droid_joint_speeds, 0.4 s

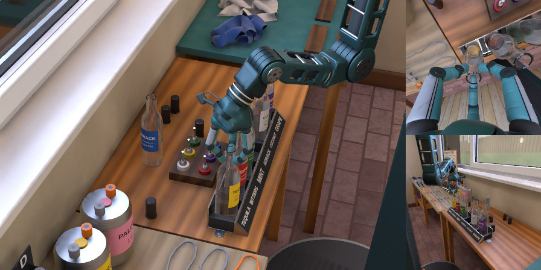R joints -60 -1 112 -8 -71 -168, 271 299 203, 0 0 -100, -67 -74 0, 20, tips 0 -18 152, 17 10 152, -15 9 152. Torso joints 802. Base. Camera -208 1405 1174, 36 -71 -60, -88 -46 3

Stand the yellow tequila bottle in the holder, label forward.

[0.01, 0.00, 0.00, 0.01, 0.00, -0.01, 0.90, 0.000, -0.067, 0.039, 0.085, 0.045, 0.063, -0.080, 0.040, 0.060, 0.000, 0.000, 0.000, 0.000]
